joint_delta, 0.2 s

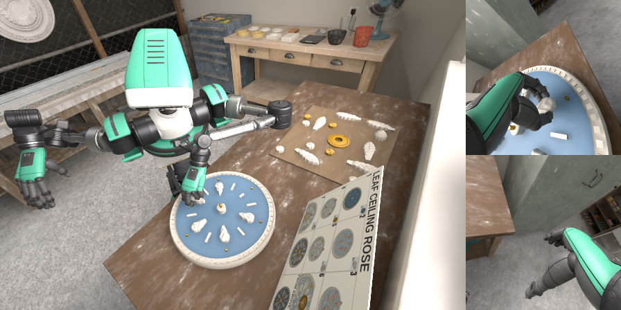R joints 112 129 -41 136 109 -95 33, 285 -414 1021, -2 2 -100, 93 -36 -2, 96, tips 15 -12 123, 21 106 124, 4 107 126, -12 107 121, -28 104 102. L joints 112 37 -83 130 72 -68 46, 415 -46 858, -1 0 -100, -62 78 0, 26, tips 15 -26 124, 24 -68 126, 6 -67 125, -10 -43 56, -22 -42 51. Torso joints 107. Base. Camera 919 -79 1486, -68 28 -68, 46 88 -10

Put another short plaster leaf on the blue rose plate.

Rt500500500i500500500m500500500r500500500l500499500 L488503491504484508499485t502482495i498512497m500507498r500500500l500500500 B500500500
